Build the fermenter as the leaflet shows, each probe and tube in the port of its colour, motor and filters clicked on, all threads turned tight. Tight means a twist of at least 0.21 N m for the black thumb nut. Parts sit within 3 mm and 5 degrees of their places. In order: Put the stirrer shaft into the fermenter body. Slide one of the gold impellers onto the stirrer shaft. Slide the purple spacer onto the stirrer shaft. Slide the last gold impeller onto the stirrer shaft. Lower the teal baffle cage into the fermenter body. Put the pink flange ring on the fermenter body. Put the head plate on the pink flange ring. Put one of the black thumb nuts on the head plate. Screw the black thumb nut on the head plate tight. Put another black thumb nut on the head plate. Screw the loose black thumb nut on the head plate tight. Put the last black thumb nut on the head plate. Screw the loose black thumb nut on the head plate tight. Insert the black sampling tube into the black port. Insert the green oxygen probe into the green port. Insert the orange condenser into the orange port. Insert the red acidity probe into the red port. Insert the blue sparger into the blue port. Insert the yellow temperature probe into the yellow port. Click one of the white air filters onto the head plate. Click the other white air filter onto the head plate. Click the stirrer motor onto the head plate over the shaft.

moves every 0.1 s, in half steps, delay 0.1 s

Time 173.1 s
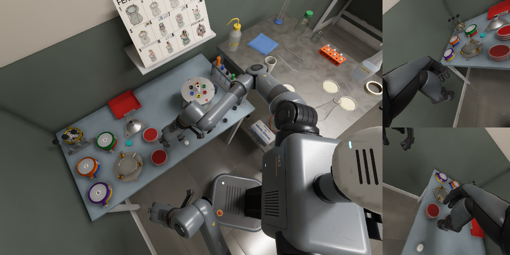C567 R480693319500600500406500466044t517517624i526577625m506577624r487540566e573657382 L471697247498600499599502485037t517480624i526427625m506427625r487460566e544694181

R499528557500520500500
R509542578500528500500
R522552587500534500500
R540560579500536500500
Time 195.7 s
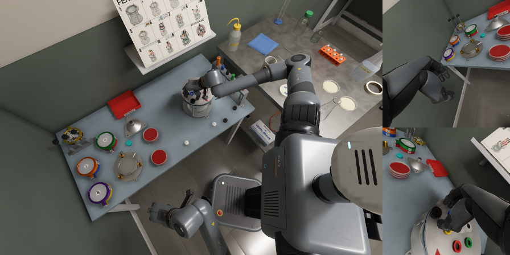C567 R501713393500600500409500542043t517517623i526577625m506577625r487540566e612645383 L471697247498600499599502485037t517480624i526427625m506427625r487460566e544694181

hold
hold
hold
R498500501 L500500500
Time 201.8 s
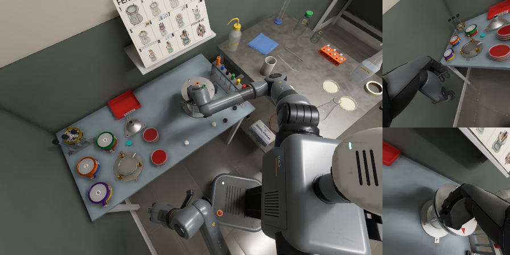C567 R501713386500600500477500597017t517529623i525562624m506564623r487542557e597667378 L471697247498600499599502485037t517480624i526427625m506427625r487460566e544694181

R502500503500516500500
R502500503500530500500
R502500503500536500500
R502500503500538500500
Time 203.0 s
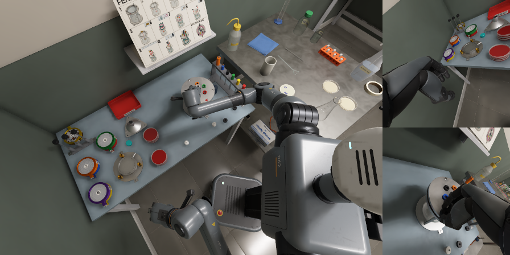C567 R501713387500600500519500598017t517529623i525562624m506564623r487542557e586676372 L471697247498600499599502485037t517480624i526427625m506427625r487460566e544694181

R502498503500492500500t500499500i500501500m500501500r500499500
R501498502500494500500t500499500i500501500r500499500e507490508
R501492502500496500500t500499499i500502500m500502500
R501482502t500499499i500502500m500503500
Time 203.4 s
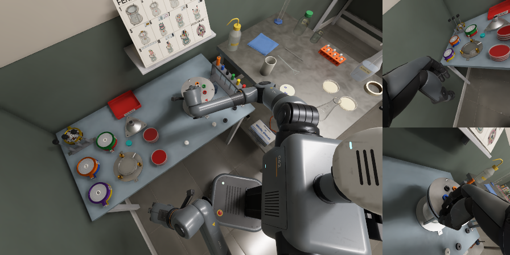C567 R501713387500600500515500599022t518525624i525563624m506564624r487542557e587675373 L471697247498600499599502485037t517480624i526427625m506427625r487460566e544694181

R500474500t499496499i501506500m500506500r500500502
R502472499500492500500t499494500i501507501m500507501r500499505
R500482500500456500500t499496501i501507501r500499505
R500492500500416500500r500499506
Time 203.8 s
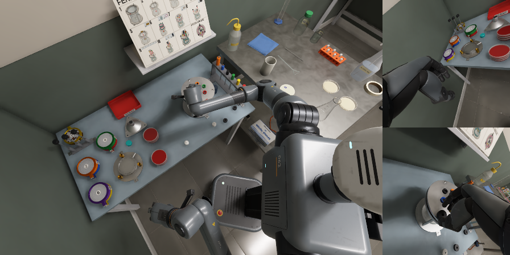C567 R501708387500600500511500599031t517522623i525569624m506570624r487541559e587673374 L471697247498600499599502485037t517480624i526427625m506427625r487460566e544694181

R502496499500396500500i500502500r500499505e596428529
R502498496501392502500t500501500m500501500r500500504
R501498495501392502500
R500498496500392500500r500500501
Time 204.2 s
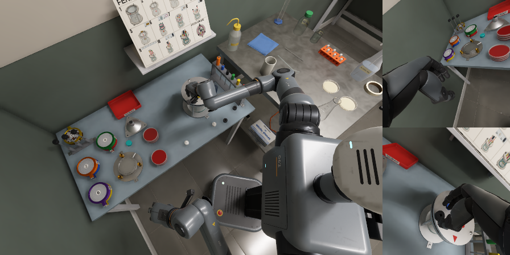C567 R501707387501600500444500583036t517520624i526573625m506572625r487540565e605659380 L472696247498600499599502485037t517480624i526427625m506427625r487460566e544694181

R499500498500396500500r500500501e539416514
R500500500499402503500
R500498500499436503500
R498500501499476503500
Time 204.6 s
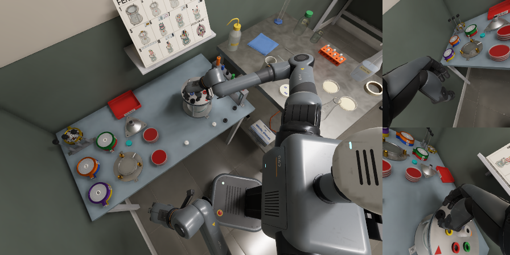C567 R502707386501600500402501519036t517520624i526573625m506573625r487540567e614642383 L471697247498600499599502485037t517480624i526427625m506427625r487460566e544694181

R498510501
R500518500
R500524500500500500500
R500526500
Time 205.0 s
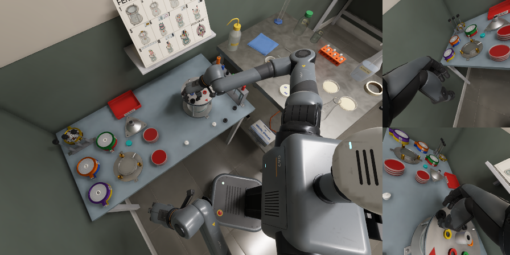C567 R501708386500600500400500508036t517520624i526573625m506573625r487540567e613640383 L471697247498600499599502485037t517480624i526427625m506427625r487460566e544694181

R500518500
Rt500502500i500498500m500498500
Rt500505500i499494500m500495500
hold
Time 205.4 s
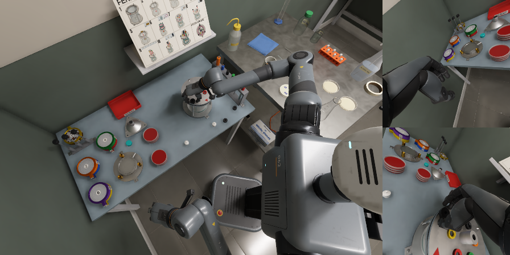C567 R501713386500600500400500508036t517520624i526572625m506573625r487540567e612642383 L471697247498600499599502485037t517480624i526427625m506427625r487460566e544694181

Rt500505500i499494500m500495500
R500500500t500499500i499494500m500495500
Rt500499500i499494500m500495500
Ri499494500m500495500
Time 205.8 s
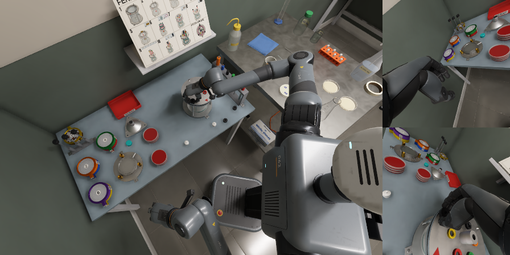C567 R501713386500600500400500508025t517524624i525565625m506567625r487540567e612642383 L471697247498600499599502485037t517480624i526427625m506427625r487460566e544694181

Ri500499499m500495500
Ri500500499m500495500
Rt500506499i500495499m500498499
Rt502524493i499485496m500491495r500500498
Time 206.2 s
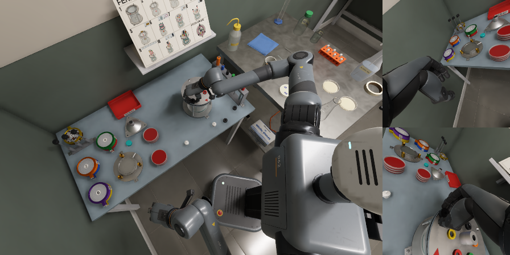C567 R501713386500600500400500508024t517522624i525563625m506562625r487540567e612642383 L471697247498600499599502485037t517480624i526427625m506427625r487460566e544694181

Rt504539485i498478492m500483491r500500497
Rt505538485i498478491m500483491
Rt505534487i498480492m500484492r500500497
Rr500500497
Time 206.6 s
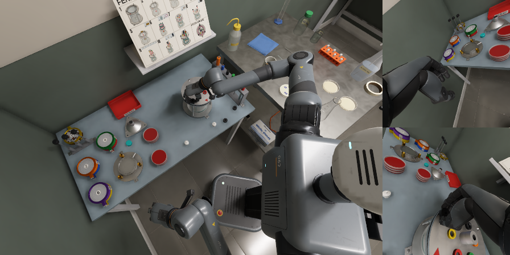C567 R501713386500600500400500508019t516526623i525561625m506561624r487540565e612642383 L471697247498600499599502485037t517480624i526427625m506427625r487460566e544694181

hold
Ri498479492r500500497
hold
hold
R501500502r500501497
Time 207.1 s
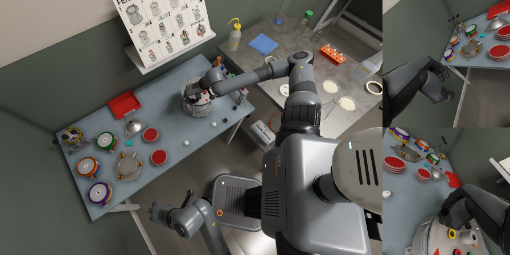C567 R501713386500600500400500508018t516526623i525561625m506561624r487541561e612642383 L471697247498600499599502485037t517480624i526427625m506427625r487460566e544694181

R502498503
Rt505536485i498478491m500483492
Rt506540482i498475489m500481490r500501499
Rt507544479i498473488m500479489
